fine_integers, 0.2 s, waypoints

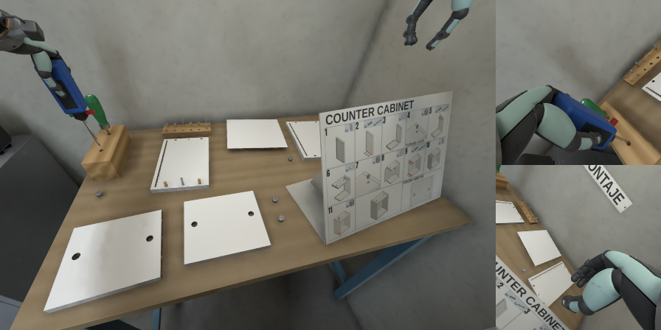R 498 -425 383, 0 0 -100, 98 17 0, 24, tips 13 21 104, 18 57 105, 4 58 105. L 705 271 251, 2 0 -100, -100 2 -2, 36, tips 19 -14 104, 17 -63 105, 4 -62 105. Base. Head -14 32. Camera 180 -22 439, 70 -20 -68, -24 -97 5
49849,-42458,38268,-20155,-24047,-21,2398,1272,2096,10432,1779,5734,10531,381,5773,10494,70472,27087,25139,-21944,22363,-212,3587,1907,-1380,10416,1655,-6295,10531,353,-6158,10514,0,0,0,-2448,5629

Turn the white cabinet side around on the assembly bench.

49810,-42475,38280,-20162,-24054,-8,2394,1255,2103,10434,1781,5727,10533,384,5780,10490,70248,27269,24596,-21947,22362,-216,2115,1923,-3363,9947,1585,-4895,10232,376,-5469,10268,-1,-8,-3,-2448,5629
